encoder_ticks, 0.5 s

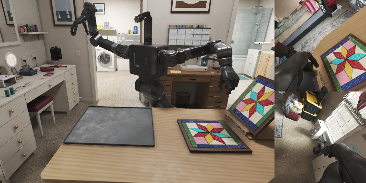R joints 133 69 -68 96 95 -115 29, 341 -393 475, 0 0 -100, 100 0 0, 96, tips 15 -12 123, 21 106 124, 4 106 125, -13 107 122, -28 104 102. L joints 76 145 -75 119 92 -53 21, 127 629 202, 1 0 -100, -74 -67 0, 35, tips 15 -12 111, 15 -81 112, 6 -43 74, -10 -40 66, -21 -39 59. Torso joints 293. Base. Camera 1059 851 514, -69 -63 -35, -67 74 1
3564,2833,1271,3146,3125,739,2376,96,15,-12,123,21,106,124,4,106,125,-13,107,122,-28,104,102,2911,3703,1194,3400,3093,1447,2292,35,15,-12,111,15,-81,112,6,-43,74,-10,-40,66,-21,-39,59,293,0,0,2048

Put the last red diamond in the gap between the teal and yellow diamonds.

done
